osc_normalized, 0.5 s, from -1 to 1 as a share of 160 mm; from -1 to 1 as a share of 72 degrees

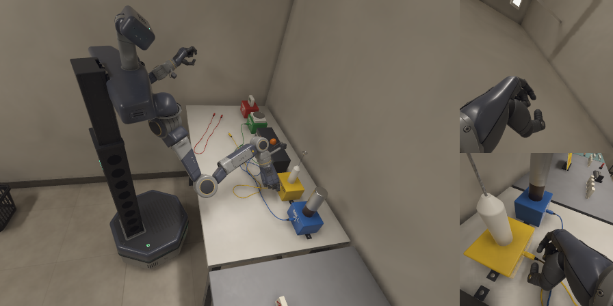R 502 -514 58, 43 1 -90, -30 -94 -16, 12, tips 17 28 106, 17 67 108, 6 43 71, -10 41 62, -21 40 56. L 475 288 384, 99 0 -17, -17 0 -99, 12, tips 17 -28 107, 17 -67 108, 6 -43 74, -10 -40 66, -22 -39 59. Base. Camera -170 -921 872, 49 57 -66, 82 -55 14

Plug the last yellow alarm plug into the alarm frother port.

[-0.003, 0.584, 0.118, -0.027, -0.003, 0.289, 0.74, 0.000, 0.000, 0.000, 0.000, 0.000, 0.000, 0.000, 0.004, 0.007, 0.000, -0.002, 0.008, -0.002, 0.001, 0.006, 0.000, 0.000, 0.000, 0.000, 0.000, 0.000, 0.76, 0.000, 0.000, 0.000, 0.000, 0.000, 0.000, 0.000, 0.000, 0.000, 0.000, 0.000, 0.000, 0.000, 0.000, 0.000, 0.000, 0.000, 0.000]
